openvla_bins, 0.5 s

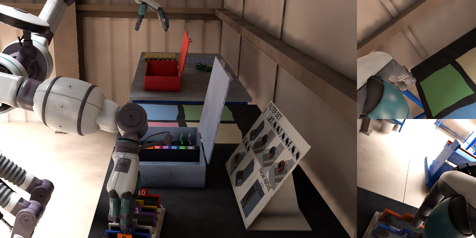R -131 255 1007, -3 95 30, -21 29 -93, 2, tips 21 42 153, 24 75 155, 9 54 92. L -136 -455 2015, -3 94 34, -100 -2 -4, 119, tips 21 13 152, 30 -130 154, 6 -130 154. Base. Camera 1535, 3 -94 -34

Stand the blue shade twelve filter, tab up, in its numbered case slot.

128 136 131 128 128 128 5 128 128 128 128 128 128 128 128 128 128 128 128 128 128 128 255 128 128 128 128 128 128 128 128 128 128 128 128
